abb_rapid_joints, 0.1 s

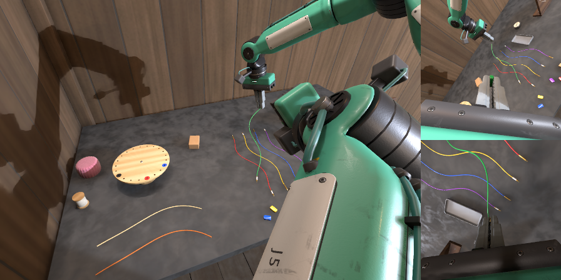R joints -32 127 -16 73 138 -70 -90, 457 -733 141, -22 0 -98, 89 -41 -20, 2. L joints 91 -3 -77 105 60 -49 -15, 409 -325 330, 16 -87 -47, -65 26 -71, 5. Torso joints 573. Camera 467 25 540, 20 -77 -61, -97 -24 -2
T_ROB_R: MoveAbsJ [-32.4,127.4,-15.5,72.8,137.8,-70.2,-89.9], vmax, fine, tool0;
T_ROB_R: g_MoveTo 1.8;
T_ROB_L: MoveAbsJ [91.3,-3.2,-76.6,104.6,60.4,-48.9,-15.0], vmax, fine, tool0;
T_ROB_L: g_MoveTo 5.4;
Set_torso [573.5];

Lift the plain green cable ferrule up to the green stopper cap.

T_ROB_R: MoveAbsJ [-25.9,130.8,-19.4,79.5,136.2,-76.9,-68.3], vmax, fine, tool0;
T_ROB_R: g_MoveTo 0.5;
T_ROB_L: MoveAbsJ [90.9,-4.9,-75.6,104.9,58.1,-52.6,-7.3], vmax, fine, tool0;
T_ROB_L: g_MoveTo 0.3;
